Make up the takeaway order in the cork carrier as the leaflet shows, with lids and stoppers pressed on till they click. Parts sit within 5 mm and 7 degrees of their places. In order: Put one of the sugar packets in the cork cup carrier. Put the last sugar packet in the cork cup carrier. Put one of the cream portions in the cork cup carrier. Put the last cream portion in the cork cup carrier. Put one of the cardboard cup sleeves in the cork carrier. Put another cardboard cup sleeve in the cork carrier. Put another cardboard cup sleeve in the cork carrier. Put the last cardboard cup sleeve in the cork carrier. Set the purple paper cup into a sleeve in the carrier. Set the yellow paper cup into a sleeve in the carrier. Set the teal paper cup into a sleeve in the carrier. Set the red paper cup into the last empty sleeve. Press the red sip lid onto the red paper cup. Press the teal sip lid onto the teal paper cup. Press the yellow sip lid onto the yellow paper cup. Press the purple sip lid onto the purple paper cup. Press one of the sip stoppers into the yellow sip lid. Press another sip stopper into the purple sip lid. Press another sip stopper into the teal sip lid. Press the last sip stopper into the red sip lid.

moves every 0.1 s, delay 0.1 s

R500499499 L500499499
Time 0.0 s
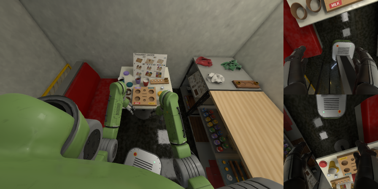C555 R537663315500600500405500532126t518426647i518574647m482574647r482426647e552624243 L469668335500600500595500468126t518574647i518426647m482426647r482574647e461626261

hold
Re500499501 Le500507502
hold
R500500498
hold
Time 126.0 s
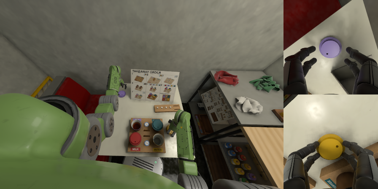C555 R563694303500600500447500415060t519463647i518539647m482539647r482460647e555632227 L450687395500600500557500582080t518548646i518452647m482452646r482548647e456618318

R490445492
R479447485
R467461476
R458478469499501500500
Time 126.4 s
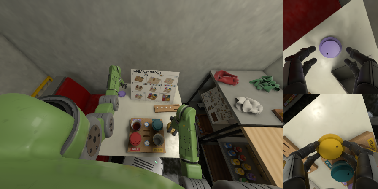C555 R559673301500600501447501415060t519463647i518539647m482539647r482460647e555625224 L450687395500600500557500582080t518548646i518452647m482452646r482548647e456619318

R453492465
R453499465499501501500e513498478
R461502470
R472502478
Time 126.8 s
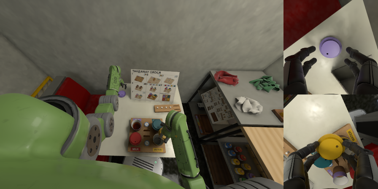C555 R541667288501600501446501416060t519463647i518539647m482539647r482460647e558623214 L450687395500600500557500582080t518548646i518452647m482452646r482548647e457618318

R484501487
hold
hold
hold
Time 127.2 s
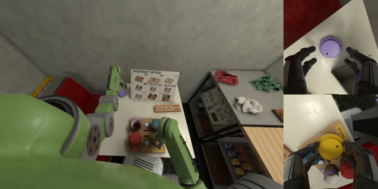C555 R533668282500600500446500416060t519463647i518539647m482539647r482460647e561623212 L450687395500600500557500582080t518548646i518452647m482452646r482548647e456618318

R500507499
R500513500
R501514500
R501511499
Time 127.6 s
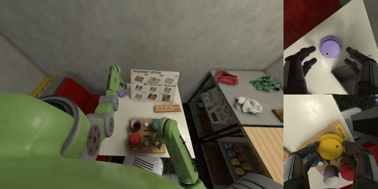C555 R533670282500600500446500416060t519463647i518539647m482539647r482460647e561625212 L450687395500600500557500582080t518548646i518452647m482452646r482548647e457619318

R500509499
R500507499
R500506498
R501507498
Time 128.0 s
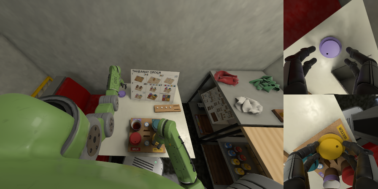C555 R533674282500600500446500416060t519463647i518539647m482539647r482460647e561626212 L450687395500600500557500582080t518548646i518452647m482452646r482548647e457619318

hold
hold
R500504499t500514497m500478496 L500510500
R500502499t500509498i500484497m500484497r500516497 L499520500
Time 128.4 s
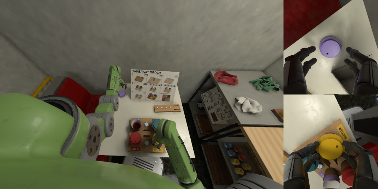C555 R533675282500600500446500416060t519463647i518539647m482539647r482460647e561627212 L450687395500600500557500582080t518548646i518452647m482452646r482548647e457619319

R501501499t500500499i500496499m500496499r500505499 L499523499
Rt500494500i500504500m500504500r500497500 L499518499t500497500i500503500m500503500r500497500
R500499499t500492500i500505500m500505500r500495500 L500513499t500491500i500508500m500509500r500492500
R500495499500501500500i500506500m500506500r500494500 L500508499t500488500i500512500m500512500r500488500
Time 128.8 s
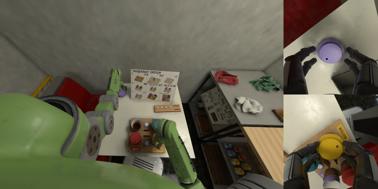C555 R533675282500600500446500416061t519463646i518539646m482540646r482461646e561626212 L450696395500600499557501582079t518547646i518452647m482452646r482548647e456619319

R502484500500502500500i500504500m500504500 Lt500489500i500511500m500511500r500489500
R506475504500504500500t500504500i500497500m500497500r500503500 Lt500497500i500506500m500507500r500494500
R519477520500514500500t500510500i500490500m500490500r500510500 Lt500491499i500515498m500516498r500485498
R532487536500525500500t500512500i500488500m500488500r500512500 Lt500488498i500521496m500523496r500478496
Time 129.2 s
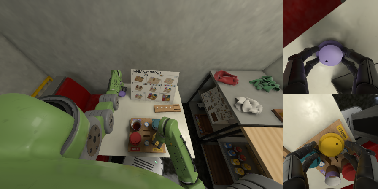C555 R534669283500600500444500417072t519456646i518544646m482544647r482456646e560624213 L450697395500600500557500582059t518536647i518461647m482460647r482540647e456619320

R540500546500532500500t500512500i500488500m500488500r500512500 L501502499i500521496
R542510549500534499500t500512500i500488500m500488500r500512500
R540516550500534499500t500512500i500488500m500488500r500512500
R537518552501534499500t500501500i500498500m500498500r500502500
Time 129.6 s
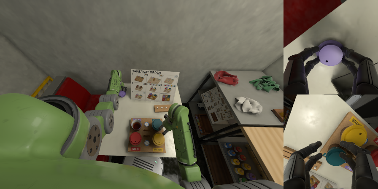C555 R549668301499600499415499447043t519471646i518530647m482531647r482469647e555625227 L450697395500600500557500582059t518536647i518462647m482460647r482540647e456619320

R533518554501534499500t500505499i500492498m500492498r500508498
R529517556501534499500t500502500i500498500m500498500r500502500
R524517559501534499500t500504500i500496500m500495500r500504500
R520517560502534499500t500501500i500499500m500499500r500501500
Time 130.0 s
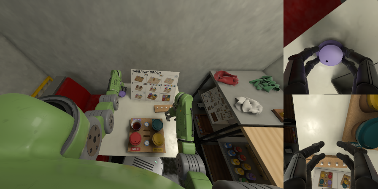C555 R563675323499600499400499494028t519478646i518522646m482522646r482478646e557630249 L450697395500600500557500582059t519536647i518462647m482460647r482540647e456619320

R518516560502533499500t500506498i500490497m500490497r500510497
R516515557502531499500t499500500i500499500m500499500r500501500
R512512546502525499500t500505499i500493498m500493498r500507498
R507508531502517500500t500498502i500503502m500503502r500497502
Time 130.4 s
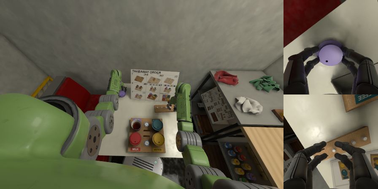C555 R570683348500600498408501540019t519482645i518517645m482517645r482483645e560626272 L450697395500600500557500582059t519536647i518462647m482460647r482540647e456619319

R503504516502509500500t500499501
hold
hold
Rm500501500
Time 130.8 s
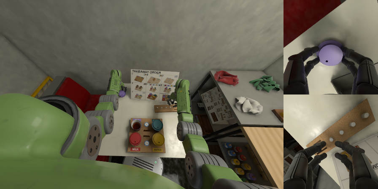C555 R572685356500600499416501554022t518481647i518519646m482519647r482481646e562623280 L450697395500600500557500582059t519536647i518462647m482460647r482540647e456619319

hold
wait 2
R500500500
hold
hold
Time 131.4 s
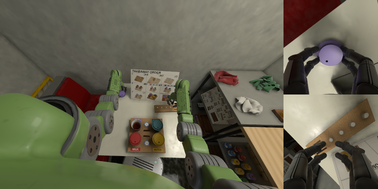C555 R572685356500600500416500554023t518480647i518519647m482520647r482480647e562623280 L450697395500600500557500582059t519536647i518462647m482460647r482540647e456619319

hold
L501490497
L502477495
L507461489500501500500
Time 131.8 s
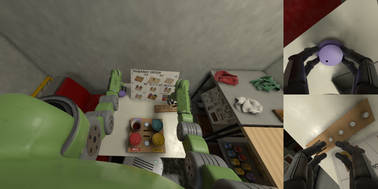C555 R572685356500600500416500554023t518480647i518519647m482520647r482480647e562623279 L450695394500600500557500582059t519536647i518462647m482461647r482540647e456619318

L514455478500503500500
L522460466500505500500
L529471456499506500500
L533482451499507500500
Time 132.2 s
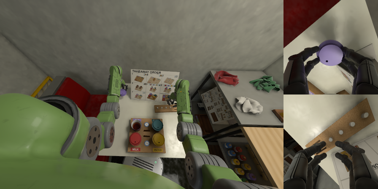C555 R572685356500600500416500554023t518480647i518519647m482520647r482480647e562623279 L457679384500600501561499579059t519536647i518462647m482461647r482540647e459623308

L535489449499507500500
L535493448498507500500
L534494448498507500500
L533494447498507500500
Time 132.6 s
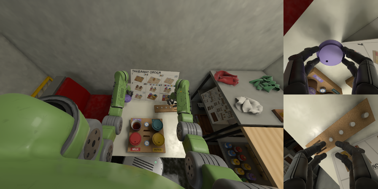C555 R572685357500600500416500554023t518480647i518519647m482520647r482480647e562623280 L471674364500600501569499572059t519536647i518462647m482461647r482540647e463629290

L532493446498508499500
L529493445499508499500
L526493443499507500500
L522494441498507500500
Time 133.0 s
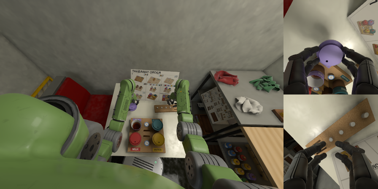C555 R572685357500600500416500554023t518480647i518519647m482520647r482480647e562623280 L483672342500600501576499565059t519536647i518462647m482461647r482540647e464631272

Re500500501 L519494441498507500500e486492459
L516494442499507499500
L513494445499507499500
L508495456499506500500
